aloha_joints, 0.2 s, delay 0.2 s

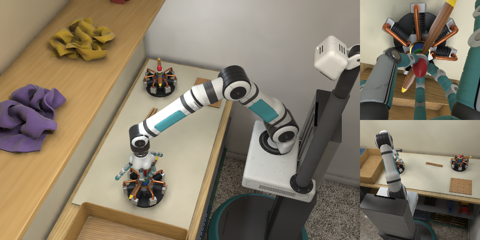R joints -27 34 92 0 54 -113, 577 265 159, 0 0 -100, -77 64 0, 22, tips 0 -19 145, 108 -35 133, 12 14 147, -11 16 146, -107 -35 134. Torso joints 729. Base. Camera 172 1082 1487, 19 -64 -74, -96 -28 0
[-0.474, 0.588, 1.609, -0.004, 0.942, -1.970, 0.14, 0.000, -0.019, 0.145, 0.108, -0.035, 0.133, 0.012, 0.014, 0.147, -0.011, 0.016, 0.146, -0.107, -0.035, 0.134, 0.729, 0.000, 0.000, 0.000]

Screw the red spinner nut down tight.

[-0.471, 0.589, 1.606, 0.001, 0.946, -1.135, 0.05, 0.000, -0.009, 0.140, 0.099, -0.032, 0.140, 0.004, 0.006, 0.141, -0.006, 0.009, 0.142, -0.097, -0.031, 0.141, 0.729, 0.000, 0.000, 0.000]
